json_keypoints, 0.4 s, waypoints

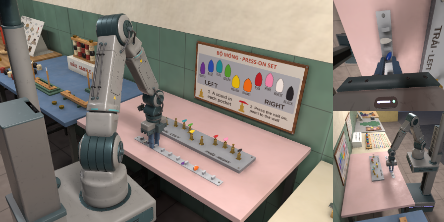R 404 200 837, 0 -1 -100, 99 13 0, 20. Base. Camera -279 -731 1581, 56 69 -45, 78 -63 1
{"arm": {"points": [403.7, 200.8, 957.1, 384.0, 197.6, 837.1, 423.4, 202.7, 837.1]}, "base": [0.0, 0.0, 0.000]}

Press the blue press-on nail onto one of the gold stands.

{"arm": {"points": [404.0, 198.7, 961.0, 385.9, 195.8, 841.0, 422.3, 200.6, 841.0]}, "base": [0.1, 0.0, 0.000]}
